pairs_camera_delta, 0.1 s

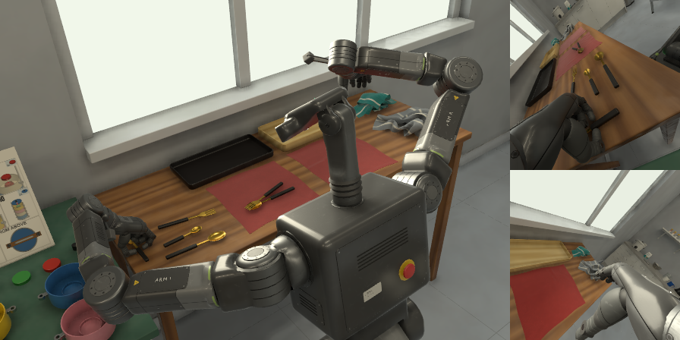R 282 -223 1439, 15 71 69, 41 -67 61, 96, tips 15 -12 123, 21 106 124, 4 106 125, -13 107 122, -28 104 102. L -332 236 1392, 6 83 55, -80 37 -47, 7, tips 18 -31 106, 18 -63 107, 6 -43 74, -10 -40 66, -22 -39 60. Base. Camera 937, -6 -83 -55

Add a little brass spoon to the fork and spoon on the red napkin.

L: position x=+0 y=+0 z=+0 grip=-3 thumb thumb_x=+0 thumb_y=-1 thumb_z=+0 index index_x=+0 index_y=+4 index_z=+0 middle middle_x=+0 middle_y=+0 middle_z=+0 ring ring_x=+0 ring_y=+0 ring_z=+0 little little_x=+0 little_y=+0 little_z=+0 | base forward=+0 left=+0 turn_left=+0.0
